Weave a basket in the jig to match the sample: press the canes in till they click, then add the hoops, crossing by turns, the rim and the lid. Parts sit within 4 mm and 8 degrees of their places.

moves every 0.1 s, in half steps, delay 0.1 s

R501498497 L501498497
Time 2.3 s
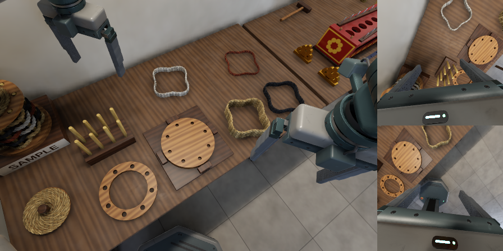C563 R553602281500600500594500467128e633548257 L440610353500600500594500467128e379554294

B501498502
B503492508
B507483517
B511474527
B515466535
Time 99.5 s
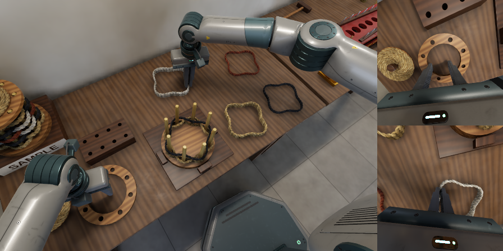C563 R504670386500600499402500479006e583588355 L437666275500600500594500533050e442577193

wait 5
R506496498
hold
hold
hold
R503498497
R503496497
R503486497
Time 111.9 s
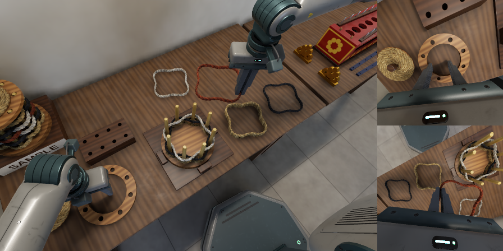C563 R542630347500600500400500502006e622554374 L437666275500600500594500533050e442577193

R430486383499510503500
R430496383499510503500
R432504384501510502500
R440512396500510500500
R451516413500508500500
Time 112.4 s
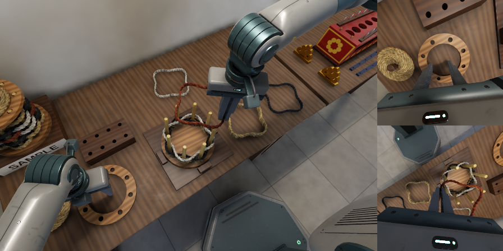C563 R527627322500600500400500509006e600550364 L437666275500600500594500533050e442577193

R471512447
R487506475499502503500
hold
hold
R504498499
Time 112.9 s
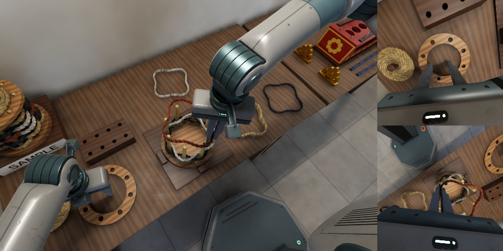C563 R520630311500600500401500513006e590551357 L437666275500600500594500533050e442577193

R501500497
R501508497500502500500
R503518497500504500500
R504528499
R504536499
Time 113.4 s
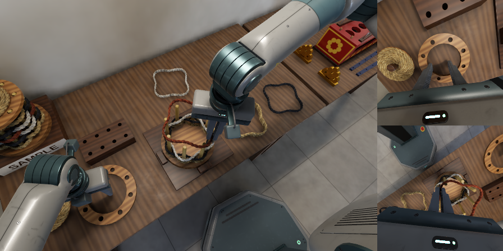C563 R520631310500600500401500514006e590552357 L437666275500600500594500533050e442577193

R502550499
R501562497
R502572499
R504576499
R504566499
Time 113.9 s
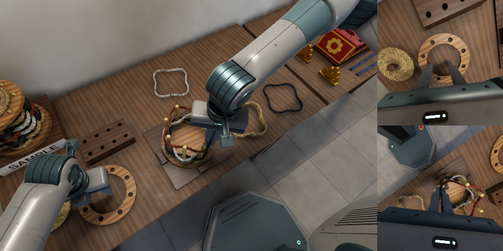C563 R520643310500600500401500515006e588558358 L437666275500600500594500533050e442577193

R504552499
R502530499
hold
hold
hold
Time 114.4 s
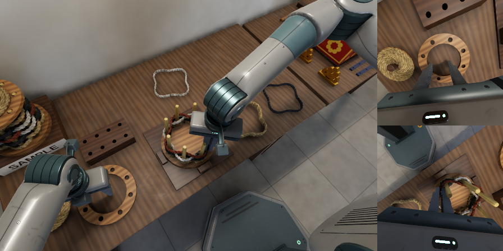C563 R520653310500600500401500515006e587565358 L437666275500600500594500533050e442577193

R502498499500500500516
hold
hold
R504498499
R504492499
R504458499
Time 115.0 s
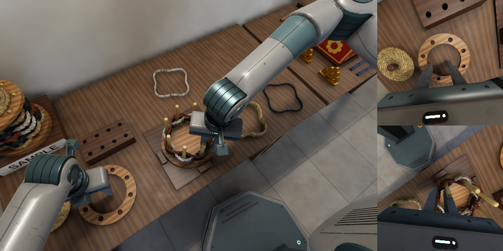C563 R520653310500600500401500515022e587565358 L437666275500600500594500533050e442577193

R502418499
R502386499
R502380506
R497398539500494500500
R488422580500488500500
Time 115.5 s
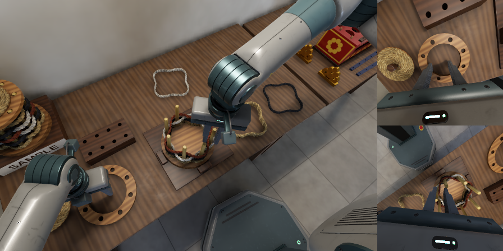C563 R520635311500600500401500515022e589555358 L437666275500600500594500533050e442577193

R481456615500484500500
R476482633500482500500
R476504638500482500500
R475518636500480500500
R476532633503482501500
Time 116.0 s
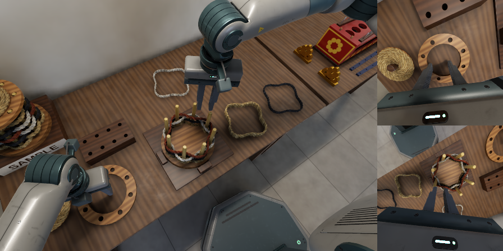C563 R514628336500600499400500503022e595554362 L437666275500600500594500533050e442577193

R478546631503482501500
R479558628503482501500
R479568622503482501500
R479580615503484501500
R480590607503486501500
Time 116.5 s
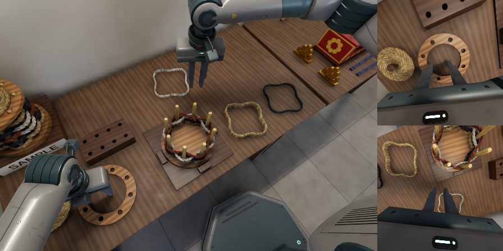C563 R509639364501600499401500489022e595564364 L437666275500600500594500533050e442577193

R484600599503486501500
R484604588503488501500
R489600572503490501500
R489588555503492503500
R495558534
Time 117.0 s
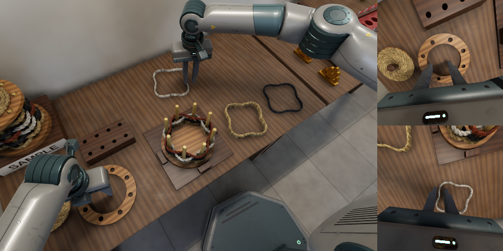C563 R505660383501600499402501480022e587580359 L437666275500600500594500533050e442577193

hold
hold
hold
R503498497502500499500
hold
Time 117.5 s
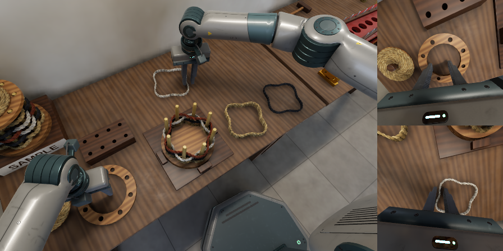C563 R504666386500600500402500479022e584585357 L437666275500600500594500533050e442577193

hold
R504514499
R504530499500498500500
R506540498
R504534499
